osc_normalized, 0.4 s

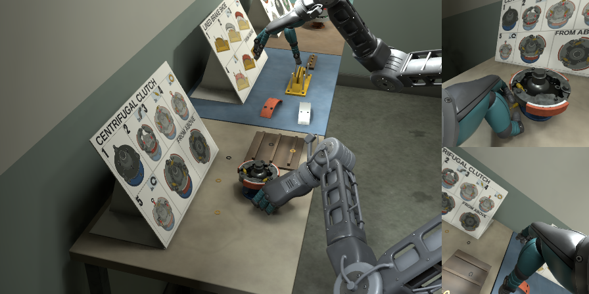R 574 -278 260, 0 0 -100, 100 0 0, 96, tips 15 -12 123, 21 106 124, 4 106 125, -13 107 122. L 504 29 -3, 35 -30 -89, -65 -76 0, 11, tips 17 -28 107, 17 -66 108, 6 -43 74, -10 -40 66. Base. Camera 290 990 802, 28 -79 -55, -94 -34 1

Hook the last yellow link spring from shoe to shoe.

[0.000, 0.000, 0.000, 0.000, 0.000, 0.000, -1.00, 0.000, 0.000, 0.000, 0.000, 0.000, 0.000, 0.000, 0.000, 0.000, 0.000, 0.000, 0.000, 0.006, -0.001, -0.007, 0.000, 0.000, 0.000, 0.95, 0.001, -0.032, -0.002, 0.007, 0.054, 0.000, 0.000, 0.000, 0.000, 0.000, 0.000, 0.000, 0.000, 0.000, 0.000]
